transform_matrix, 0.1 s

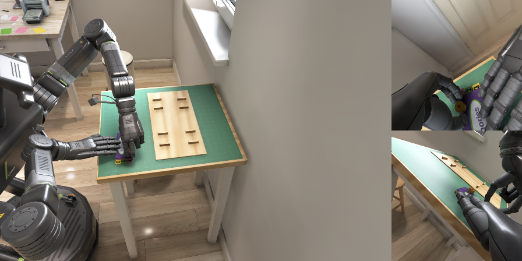R 356 100 760, 9 24 -97, 72 65 23, 30, tips 55 104 75, 27 143 97, 4 153 102, -18 145 98, -40 123 85. L 492 124 812, 1 0 -100, -45 89 -1, 27, tips 15 -26 124, 24 -68 125, 6 -68 125, -10 -40 66, -22 -39 60. Base. Camera 796 -489 1563, -8 71 -70, 98 17 6
right matrix: -0.685 0.723 0.095 0.356 0.720 0.651 0.241 0.100 0.112 0.233 -0.966 0.760; gripper: 0.030; thumb: 0.055 0.104 0.075; index: 0.027 0.143 0.097; middle: 0.004 0.153 0.102; ring: -0.018 0.145 0.098; little: -0.040 0.123 0.085
left matrix: -0.891 -0.454 0.007 0.492 -0.454 0.891 -0.003 0.124 -0.005 -0.006 -1.000 0.812; gripper: 0.027; thumb: 0.015 -0.026 0.124; index: 0.024 -0.068 0.125; middle: 0.006 -0.068 0.125; ring: -0.010 -0.040 0.066; little: -0.022 -0.039 0.060
base: 0.000 0.000 0.000

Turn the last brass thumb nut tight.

right matrix: -0.678 0.734 0.044 0.354 0.725 0.657 0.207 0.099 0.123 0.172 -0.977 0.750; gripper: 0.015; middle: 0.003 0.141 0.113; ring: -0.018 0.137 0.106
left matrix: -0.702 -0.712 0.000 0.492 -0.712 0.702 -0.007 0.124 0.005 -0.005 -1.000 0.811; gripper: 0.026; middle: 0.006 -0.067 0.125; little: -0.021 -0.039 0.060
